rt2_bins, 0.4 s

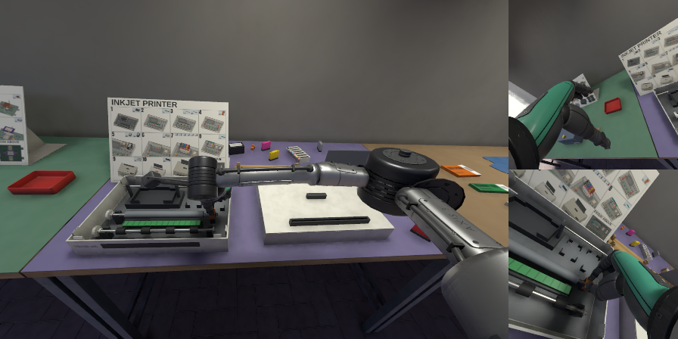R 543 -56 58, 5 1 -100, 95 -32 4, 0, tips 15 38 124, 16 56 125, 7 45 62, -10 42 56, -22 42 51. L 532 395 374, 34 1 -94, -94 -1 -34, 96, tips 15 12 123, 21 -106 124, 4 -106 125, -13 -107 122, -28 -104 102. Base. Camera 170 -31 439, 77 -30 -56, -32 -94 6

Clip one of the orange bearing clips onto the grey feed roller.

0 128 128 128 128 128 128 241 128 122 129 128 132 129 128 128 128 128 128 128 128 128 128 128 128 128 128 128 128 0 128 128 128 128 128 128 128 128 128 128 128 128 128 128 128 128 128 128
